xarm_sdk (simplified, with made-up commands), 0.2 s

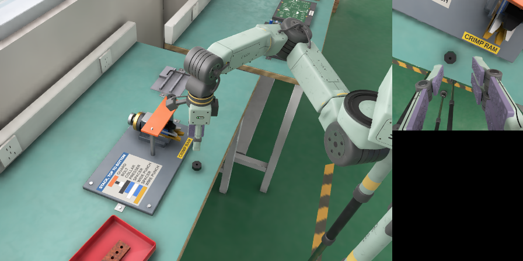R 605 86 114, 1 -1 -100, 49 -87 1, 42. Base. Camera 344 685 806, 28 -64 -71, -89 -46 6
arm.set_servo_cartesian([604.5, 86.1, 114.4, 179.6, -0.2, 29.5])
arm.set_gripper_position(299)
base.move(0.0, 0.0, 0.0)

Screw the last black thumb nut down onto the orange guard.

arm.set_servo_cartesian([593.7, 93.5, 79.3, 180.0, -0.4, 57.7])
